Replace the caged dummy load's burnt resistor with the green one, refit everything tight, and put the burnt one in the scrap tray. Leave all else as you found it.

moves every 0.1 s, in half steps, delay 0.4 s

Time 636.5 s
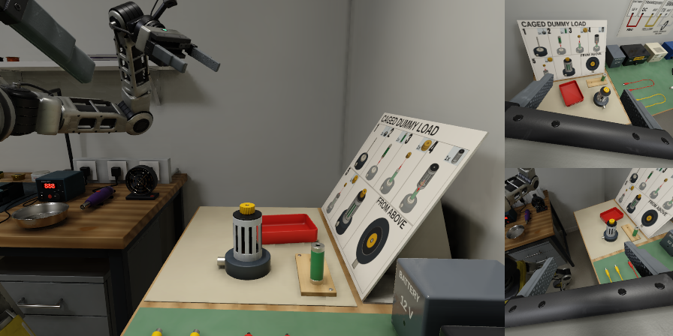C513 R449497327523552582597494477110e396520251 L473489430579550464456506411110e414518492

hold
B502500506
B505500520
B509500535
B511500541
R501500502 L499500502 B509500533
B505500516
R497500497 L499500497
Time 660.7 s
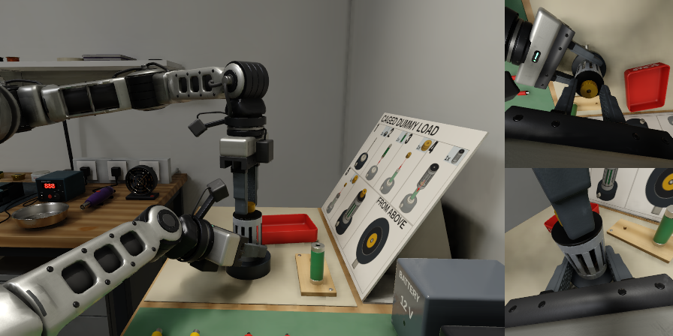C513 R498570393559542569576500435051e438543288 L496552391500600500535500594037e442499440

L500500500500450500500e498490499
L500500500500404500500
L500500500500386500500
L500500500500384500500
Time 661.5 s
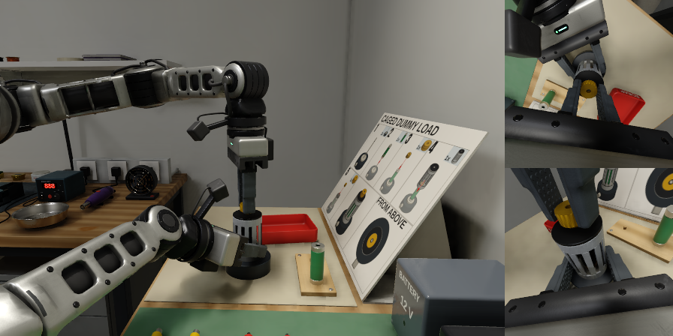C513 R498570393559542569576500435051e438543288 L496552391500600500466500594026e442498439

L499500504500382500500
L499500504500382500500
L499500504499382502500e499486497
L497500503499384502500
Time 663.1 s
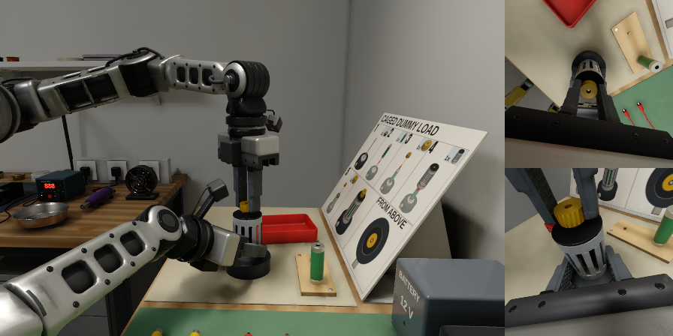C513 R498570393559542569576500435051e438543288 L496551391500600500572500431026e441491438

L497500497500432500511
hold
hold
L502500501500508500500
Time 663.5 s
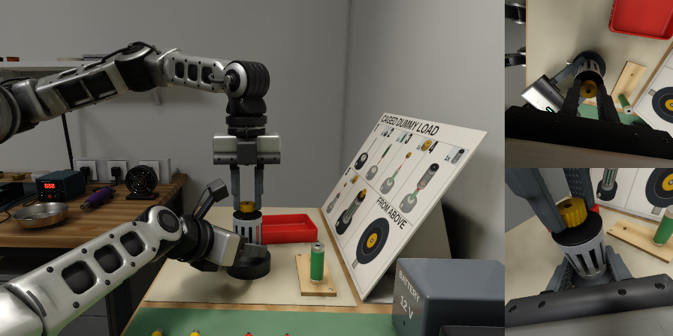C513 R498570393559542569576500435051e438543288 L496551391500600500599500512026e440488436

L502500501500548500500
L500500500500590500500
L500500500500608500500
L500500500500612500500
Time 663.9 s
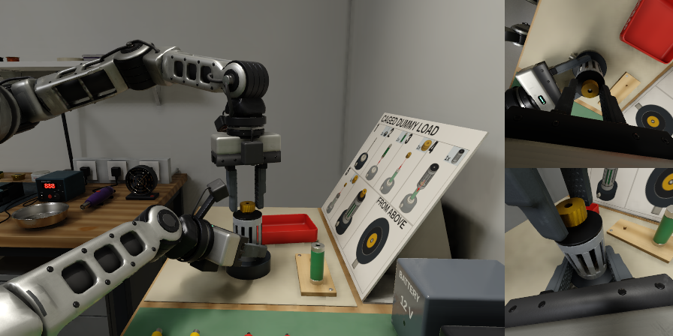C513 R498570393559542568576500435051e438543288 L496551391500600500595500531037e440487436

L500500500500612500500
L500500500500612500500
L500502500500612500500
L500500500500612500500
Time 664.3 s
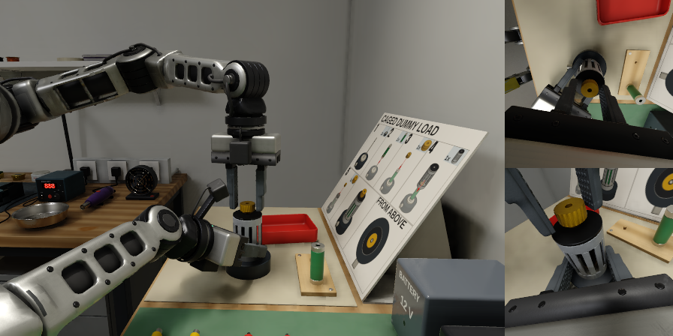C513 R498570393559542568576500435051e438543288 L496551391500600500594500465037e440489437

L500500500500614500500
L500500500500614500500
L500502500500612500500
L500500500500612500500
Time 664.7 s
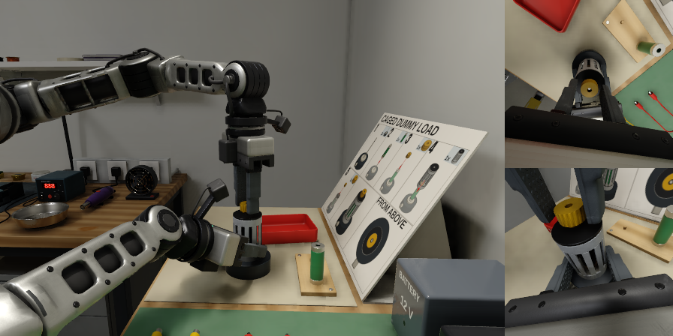C513 R498570393559542568576500435051e438543288 L496551391500600500535500406037e441492438

L500500500500612500500
L498500499500612500500
L500500500500612500500
L500500500500612500500
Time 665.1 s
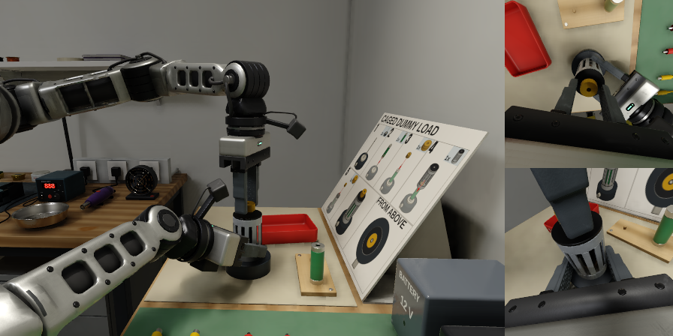C513 R498570393559542568576500435051e438543288 L496551391500600500451500413037e442494438

L500502500500612500500
L500502500500612500500e499500502
L500500500500612500500
L500498500500612500500
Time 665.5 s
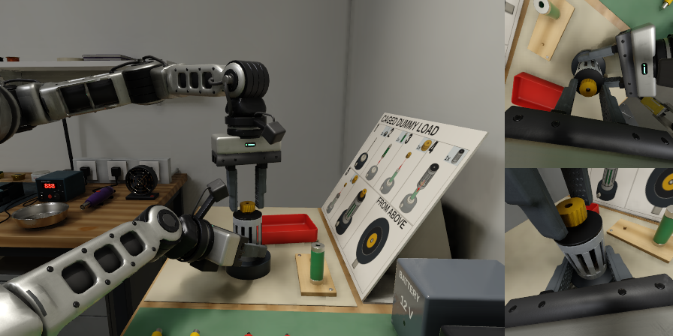C513 R498570393559542568576500435051e438543288 L496551391500600500402500480037e442496439

L500500500500612500500
L500500500500614500500
L500502500500614500500
L500502500500612500500
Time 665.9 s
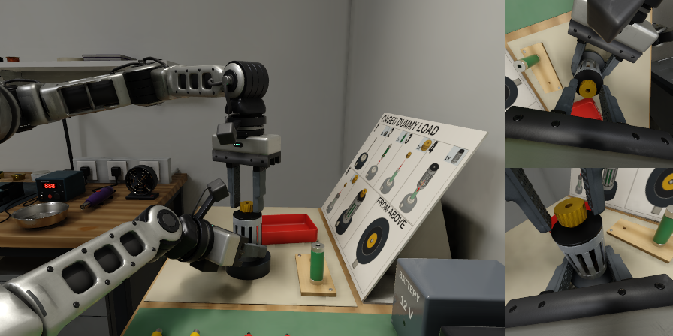C513 R498570393559542569576500435051e438543288 L496551391500600500421500561037e442496439

L500500500500612500500
L500500500502604501463
L500500500502564501500
L500500500500522500500
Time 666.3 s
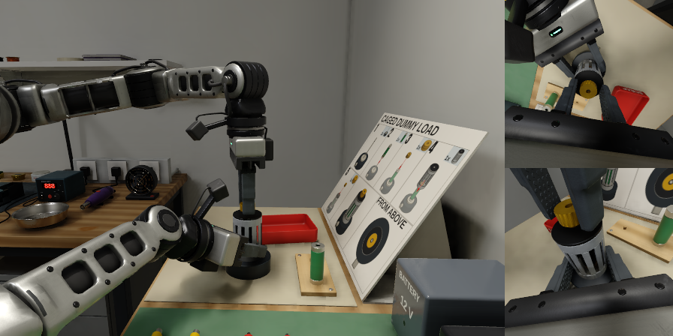C513 R498570393559542569576500435051e438543288 L496552391500600500495500600037e442498440

hold
L500500500500492500500
L500500500500450500500
L500500500500406500500
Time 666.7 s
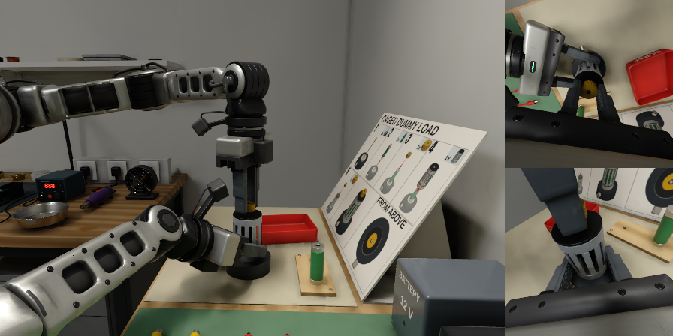C513 R498570393559542569576500435051e438543288 L496552391500600500553500585026e442499440

L500500500500388500500
L500500500500384500500
L500500500500382500500e499488497
L499500502500382500500
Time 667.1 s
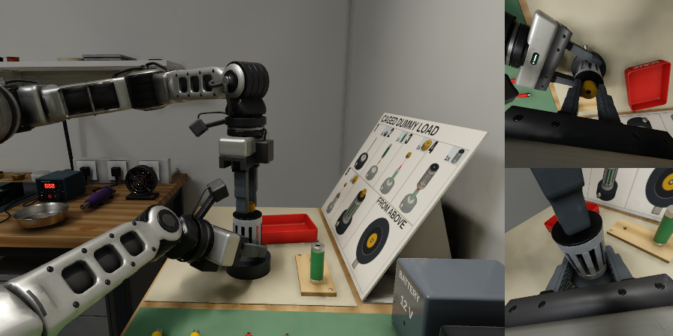C513 R498570393559542569576500435051e438543288 L496552391500600500529500596026e442499440

L499500502500384500500
L499500502500384500500
L499500502500384500500
L499500504500384500500
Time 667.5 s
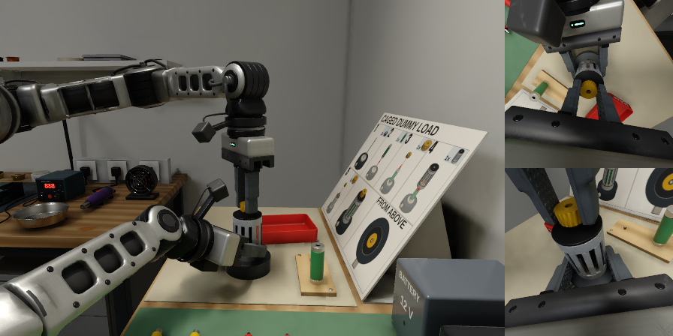C513 R498570393559542569576500435051e438543288 L496552391500600500444500583026e442498439

L499500504500382500500
L499500504500382500500
L497500503501384503500
L497500503501384503500
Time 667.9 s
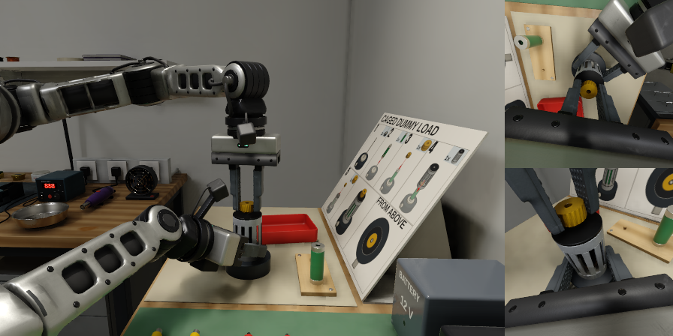C513 R498570393559542569576500435051e438543288 L496552391500600500400500510026e442496439

L497500503502384501500e497486497
L496500500500384500500
L496500500499382502500
L496500500499382502500
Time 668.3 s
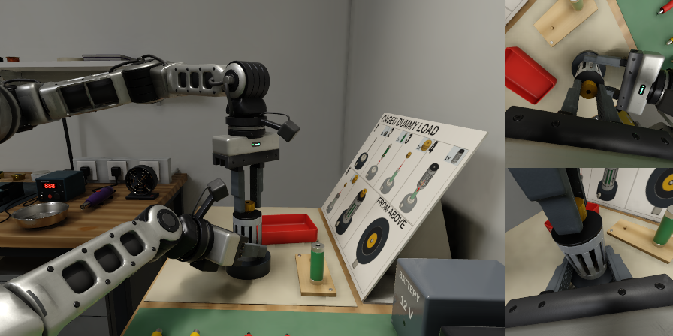C513 R498570393559542569576500435051e438543288 L496551391500600500430500428026e442495439

L496500500499384502500
L496500499499384502500
L496500499499384502500
L496500499499384502500e496484492
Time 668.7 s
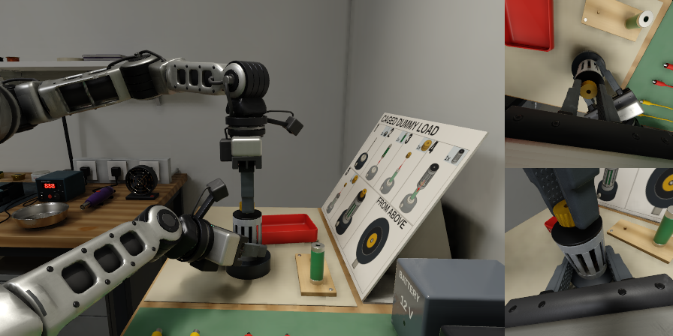C513 R498570393559542569576500435051e438543288 L496551391501600500513500401026e441493439

L496500499500384500500
L496498499500392500500
L497498497499434502500
L497500497499478502500
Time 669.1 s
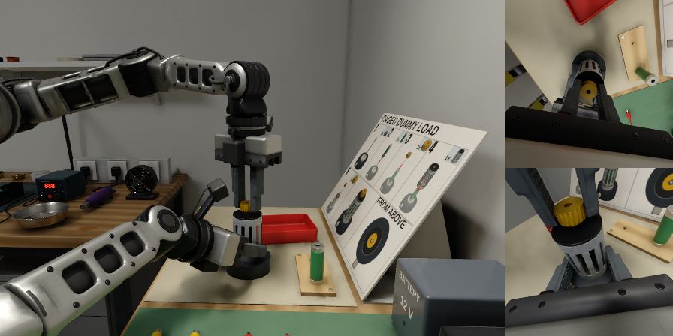C513 R498570393559542569576500435051e438543288 L496551391500600500585500447026e441491438

hold
hold
L499500497500452500500
L499498497500410500500
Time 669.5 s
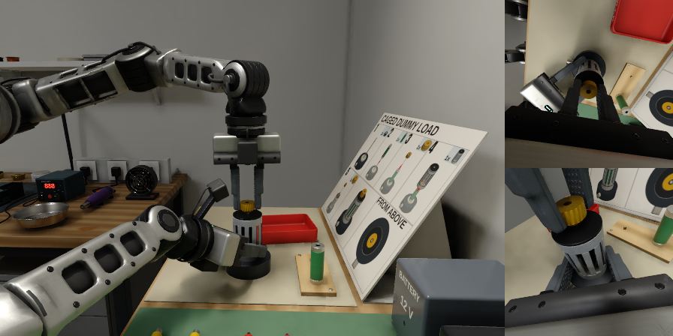C513 R498570393559542569576500435051e438543288 L496551391500600500600500508026e440488437

L499492497500436500500
L499490497497478501500
hold
L498496499500500500500
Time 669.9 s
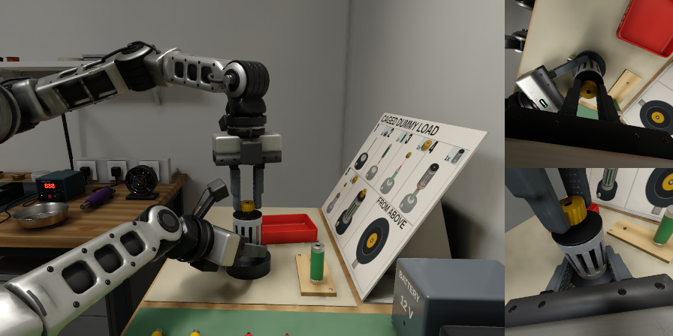C513 R498570393559542569576500435051e438543288 L496551391500600501594500533026e440488436

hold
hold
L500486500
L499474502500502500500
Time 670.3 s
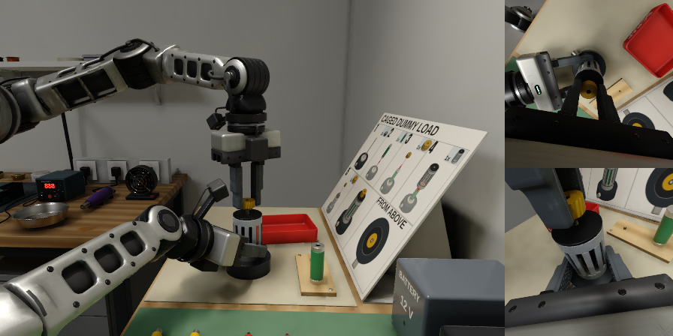C513 R498570393559542569576500435051e438543288 L496550391500600500586500550026e440487436

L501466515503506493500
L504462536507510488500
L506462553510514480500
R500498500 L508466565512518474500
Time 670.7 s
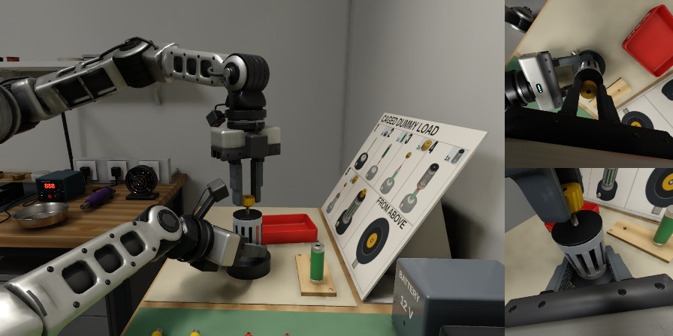C513 R498570393559542569576500435051e438543288 L496548391500600500586500550026e439486436

R500490500 L508466571512520473500
R500478500 L507464573514518473500
R500458500 L508462571514518473500
R500442500 L508462571514520473500
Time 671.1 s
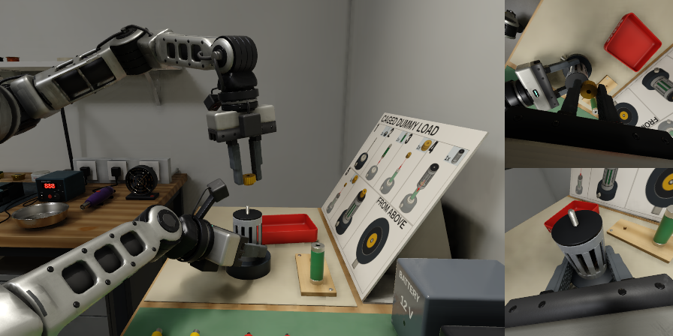C513 R498570393559542569576500435051e438543288 L497540400513599505590486542026e436479442

R500434500e517456494 L506462570514520473500
R500432500 L506462570515518471500
R500432500 L508462571513518471500e449482556
R500438500 L508462571514520473500e449492558
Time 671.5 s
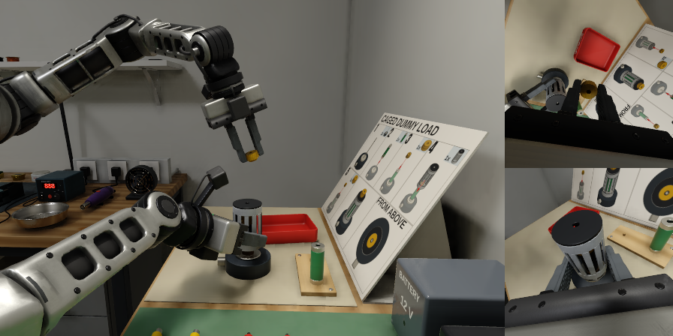C513 R498564393559542568576500435051e439541288 L499532416534593512589464526026e428471456

R500454500 L506460569514520473500e451514567
R500472500 L505462566512518473500e457536576
R502486501 L506462564512516473500e457540569
L506468558513516477500
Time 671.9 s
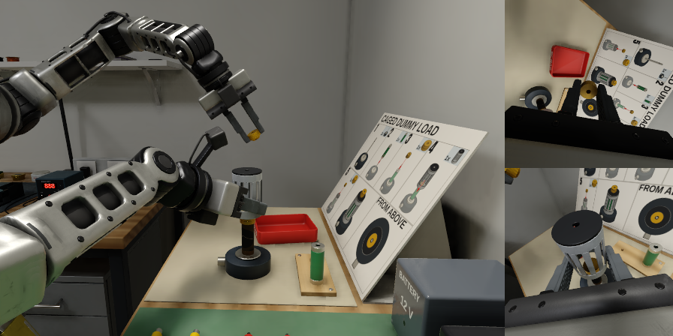C513 R498549393559542569576500435051e443532287 L500523432556582514582443508026e417466469

R500500500 L504476542508512484500
L501484526504506489500
hold
L501498503
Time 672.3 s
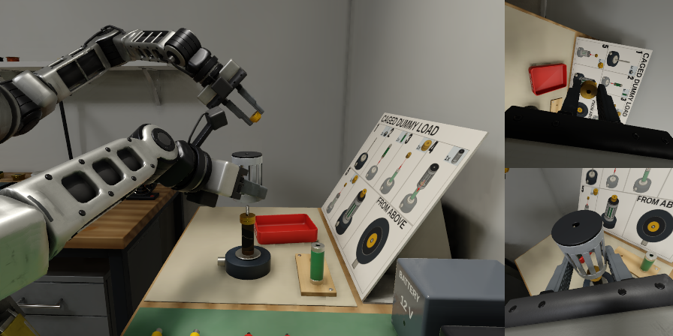C513 R498543393559542568576500435051e444528286 L501515446573567512568427491026e407472484

hold
hold
R496500511500498500500
R490500526500496500500
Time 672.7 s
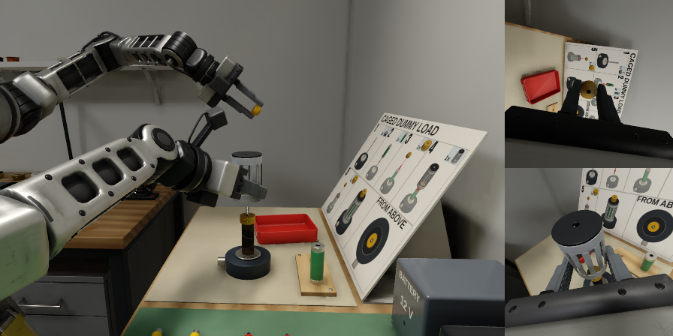C513 R498543393559542569576500435051e444528286 L502512451578562511563423486026e402475490

R481502551500492500500 L500500500500502500500
R473502571500488500500
R469508584500484500500e523506560
R466516592500484500500e522508568
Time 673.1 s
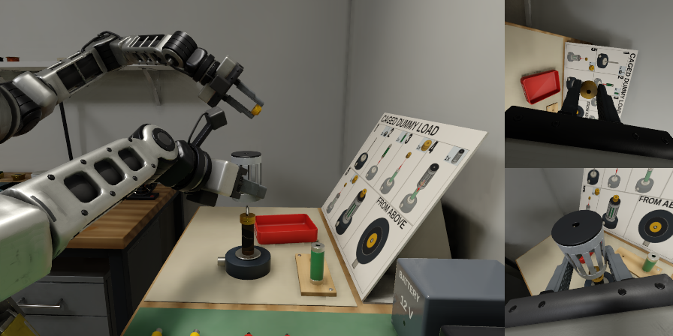C513 R497543394559542569576500435051e444528287 L502512451578562511563423486026e402475490

R465524594500484500500e516514570
R464532591500484500500e510522570
R465536587500484500500e506520569
R467544584500484500500e501520566 L500500500
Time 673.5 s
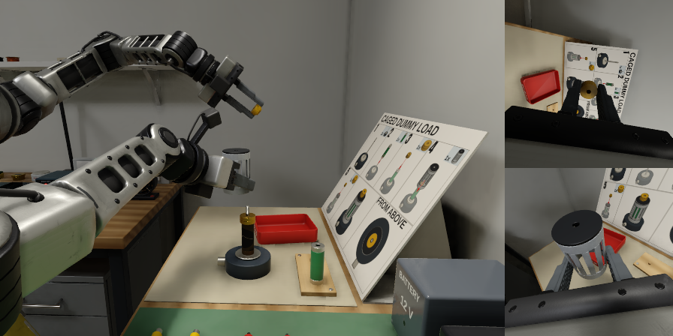C513 R491545411551542575582500443051e449530297 L502512451578562511563423485026e402475490

R473556567502488501500e493528553
R481570544502492501500
R492578522500496500500
R497576507
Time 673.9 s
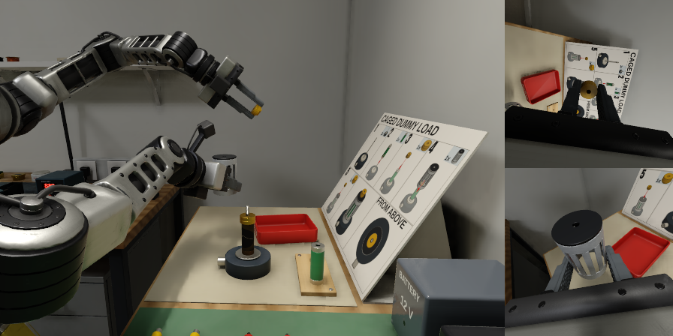C513 R484552431542543580589500454051e451533314 L502512451578562511563423485026e402475490

R500558500
R499536497
R499520497
R501516498
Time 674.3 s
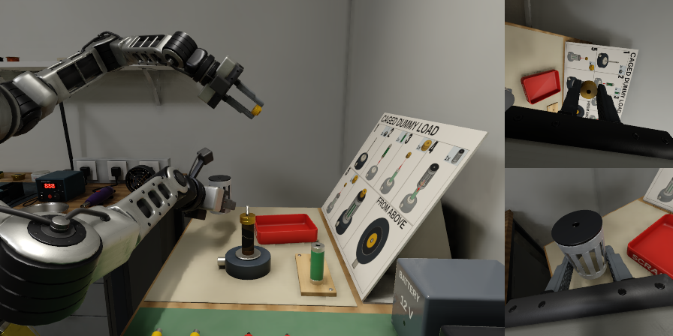C513 R480568440537543582591500459051e449541323 L502512451578562511563423485026e402475490

R502512501
R500508500500500500529
hold
hold
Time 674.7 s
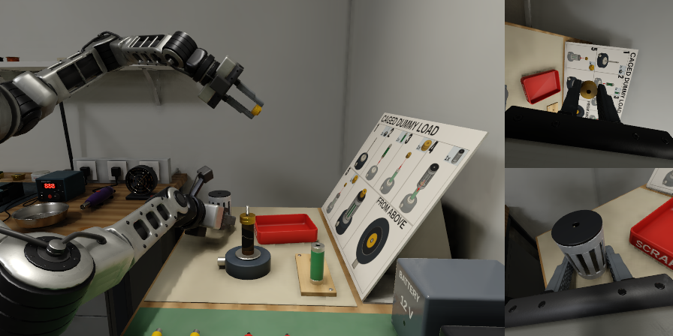C513 R480575439537542582591500459051e446547324 L502512451578562511563423485026e402475490

hold
hold
hold
R498492495
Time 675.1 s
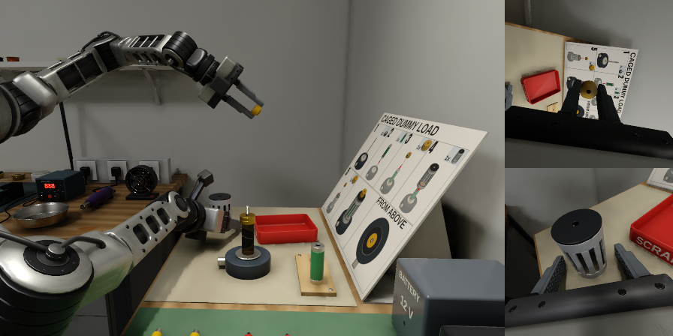C513 R480577439537543582591500459080e445548324 L502512451578562511563423485026e402475490

R493480485e507490481
R488464470e509482465
R482450457e509478452
R479438447e508474443
R484434439499502502470e508468439
R501442428497510503500e505464436
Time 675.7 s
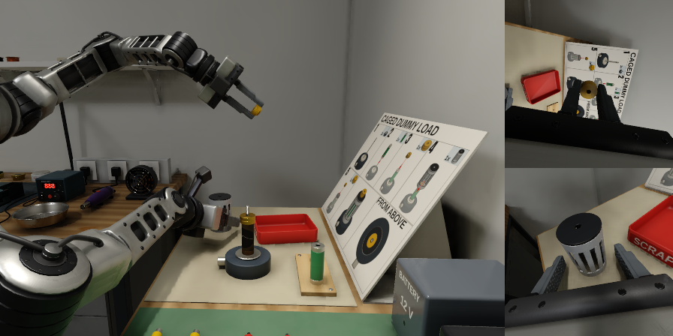C513 R479574437538542582591500459080e446547322 L502512451578562511563423485026e402475490

R517452419494516504500e500462436
R530460413492518505500e496462437
R537468411492520505500e493462440
R542470411492522505500
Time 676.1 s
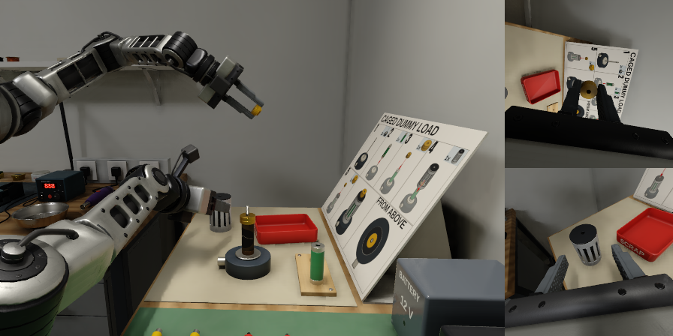C513 R476560424539543581590500457056e448541310 L502512451578562510563423485026e402475490

R541470413492522505500
R536474420492520505500
R531478428492518505500
R523482451494512504500
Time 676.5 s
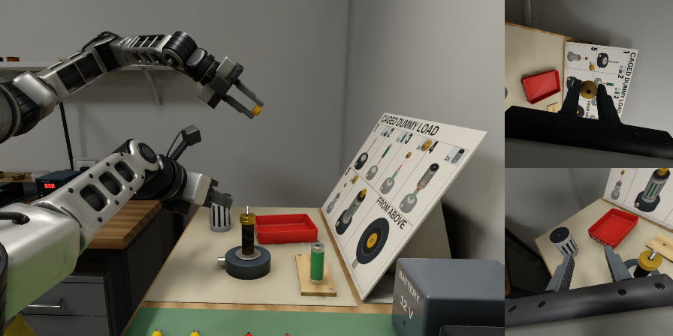C513 R482552405549549572583501444050e447533296 L502512451578562511563423485026e402475490

R513490471497508501500e495484485
R507496486
hold
hold
